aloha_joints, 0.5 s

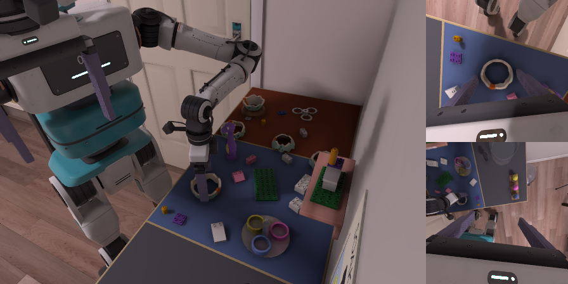R joints 141 34 -108 96 132 -98 58, 391 -153 1211, 0 0 -100, 0 -100 0, 128. L joints 66 40 -85 118 68 -89 -61, 362 135 834, 0 0 -100, -66 75 0, 112. Torso joints 383. Base. Camera 829 -240 1472, -58 52 -63, 71 70 -8
[1.145, 0.697, -1.488, 2.065, 1.190, -1.552, -1.067, 0.87, 2.464, 0.585, -1.889, 1.671, 2.311, -1.718, 1.020, 1.00, 0.383, 0.000, 0.000, 0.000]

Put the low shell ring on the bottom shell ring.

[1.138, 0.693, -1.525, 2.045, 1.167, -1.516, -1.068, 0.71, 2.464, 0.585, -1.889, 1.671, 2.311, -1.717, 1.021, 1.00, 0.383, 0.000, 0.000, 0.000]
